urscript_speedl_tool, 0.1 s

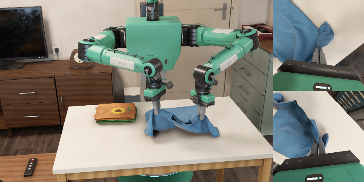R 73 667 1321, 9 99 -5, -58 1 -81, 4. L 276 709 1343, -1 100 0, 55 1 -84, 3. Base. Camera 1586, -1 39 92, 100 3 0

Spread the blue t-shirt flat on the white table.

speedl(in_tool([-0.018, 0.014, -0.001, 0.00, 0.00, 0.00]), a=5) # right
rq_move(240) # right
speedl(in_tool([-0.037, -0.029, 0.038, 0.00, 0.00, 0.00]), a=5) # left
rq_move(245) # left
set_base([0.000, 0.000, 0.00])
